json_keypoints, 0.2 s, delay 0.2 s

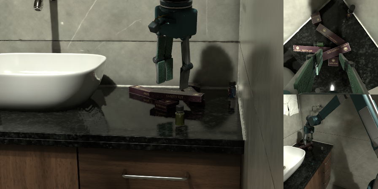R 911 337 84, 8 14 -99, 11 -99 -13, 66. Camera 45 -712 400, 56 79 -26, 81 -58 -2
{"arm": {"points": [901.6, 320.9, 202.9, 906.4, 379.8, 89.9, 916.3, 294.8, 79.0]}}

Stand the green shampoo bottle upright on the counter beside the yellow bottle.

{"arm": {"points": [962.4, 409.7, 191.8, 965.2, 453.1, 72.0, 959.5, 366.9, 71.7]}}
